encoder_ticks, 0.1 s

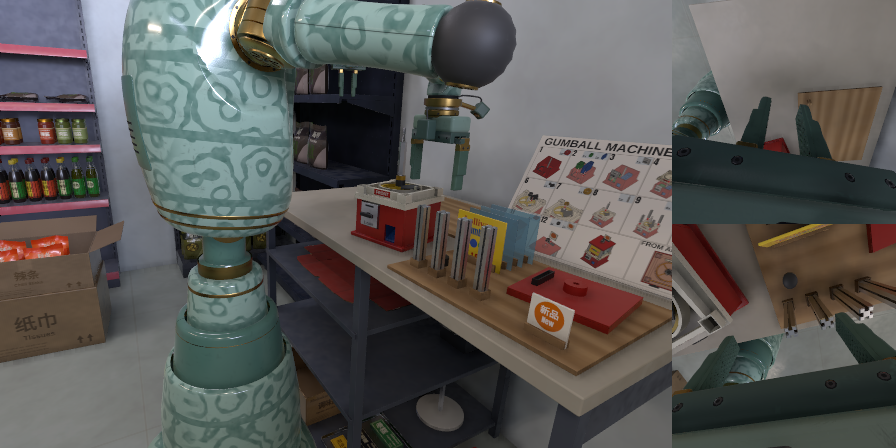R joints 72 69 -72 129 118 -113 95, 360 -292 1010, 0 0 -100, 0 -100 0, 110. L joints 111 52 -88 84 147 -133 -25, 507 339 1187, 0 0 -100, 95 -30 0, 30. Torso joints 378. Base. Camera -175 -877 1143, 45 84 -29, 88 -47 3
2872,2831,1225,3510,3394,767,3131,110,3308,2636,1045,3005,3723,537,1766,30,378,0,0,2048

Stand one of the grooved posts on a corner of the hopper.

2859,2843,1225,3528,3380,779,3119,70,3309,2637,1045,3006,3724,537,1767,30,378,0,0,2048
